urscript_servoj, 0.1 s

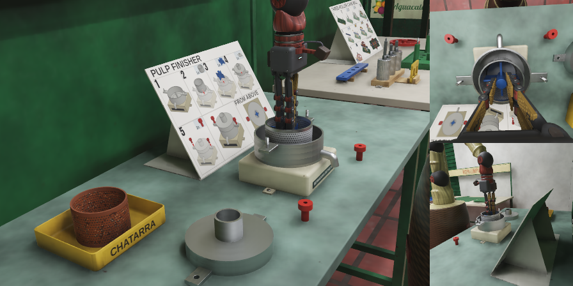R joints 27 4 35 102 0 39 -9, 463 -219 144, 0 0 -100, 29 96 0, 24. Torso joints 267. Base. Camera 311 825 510, 29 -88 -37, -96 -29 -5
servoj([0.4669, 0.0706, 0.6148, 1.7773, -0.0068, 0.6757, -0.1633])
rq_move(208)
set_torso([0.267])
set_base([0.000, 0.000, 0.0000])

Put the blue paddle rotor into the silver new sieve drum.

servoj([0.4679, 0.0801, 0.6258, 1.7772, -0.0034, 0.6526, -0.1666])
rq_move(224)
set_base([0.000, 0.000, 0.0001])
